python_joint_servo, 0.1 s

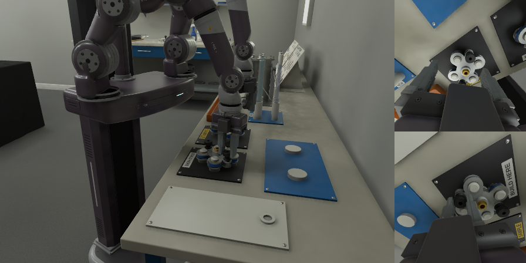R joints -31 30 32 93 0 25 116, 389 8 65, 0 0 -100, -100 -8 0, 28. L joints 16 7 33 126 0 14 -39, 300 259 118, 0 0 -100, -39 -92 0, 94. Torso joints 681. Base. Camera 773 -695 447, -54 76 -37, 81 58 1
right.servo_j([-0.538, 0.523, 0.562, 1.618, 0.002, 0.442, 2.025])
right.gripper.move(0.028)
left.servo_j([0.283, 0.127, 0.570, 2.194, 0.008, 0.253, -0.689])
left.gripper.move(0.094)
torso.move(0.681)
base.move(0.000, 0.000, 0.000)

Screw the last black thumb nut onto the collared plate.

right.servo_j([-0.536, 0.524, 0.564, 1.617, 0.008, 0.440, 2.560])
right.gripper.move(0.015)
